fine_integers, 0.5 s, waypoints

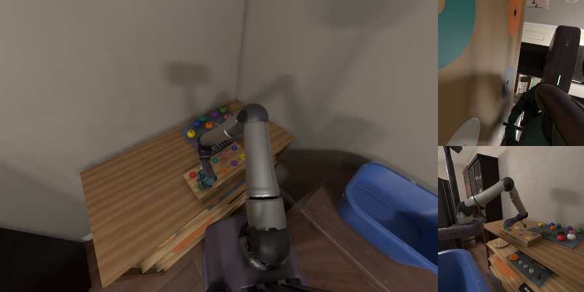R 343 189 54, -56 62 -55, -73 -68 -1, 0, tips 18 38 106, 19 54 108, 7 44 68, -10 41 60, -22 41 54. Base. Head -8 50. Camera 19 143 759, 63 -9 -77, -14 -99 0
34342,18929,5425,-22651,9792,12094,0,1780,3776,10597,1884,5371,10838,655,4433,6763,-966,4121,5994,-2152,4058,5433,0,0,0,-1420,8765

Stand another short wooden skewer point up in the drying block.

34326,18932,5428,-22647,9792,12099,728,1780,3160,10644,1786,6328,10729,655,4335,7235,-965,4020,6461,-2152,4058,5633,-8,4,1,-1419,8763
